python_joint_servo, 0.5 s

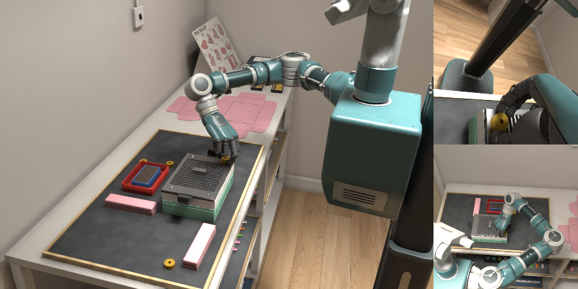R joints 85 47 -90 96 121 -98 -107, 430 -149 113, 0 0 -100, -92 38 0, 24, tips 15 26 125, 24 64 126, 6 67 125, -10 40 66, -22 39 59. Torso joints 653. Base. Camera 21 855 743, 35 -81 -48, -91 -41 2
arm.servo_j([1.481, 0.822, -1.575, 1.676, 2.118, -1.713, -1.869])
arm.gripper.move(0.024)
arm.move_thumb(0.015, 0.026, 0.125)
arm.move_index(0.024, 0.064, 0.126)
arm.move_middle(0.006, 0.067, 0.125)
arm.move_ring(-0.010, 0.040, 0.066)
arm.move_little(-0.022, 0.039, 0.059)
torso.move(0.653)
base.move(0.000, 0.000, 0.000)

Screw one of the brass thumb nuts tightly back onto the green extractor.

arm.servo_j([1.491, 0.791, -1.588, 1.666, 2.095, -1.764, -1.944])
arm.gripper.move(0.005)
arm.move_thumb(0.015, 0.035, 0.123)
arm.move_index(0.023, 0.057, 0.125)
arm.move_middle(0.006, 0.060, 0.124)
arm.move_little(-0.022, 0.039, 0.060)
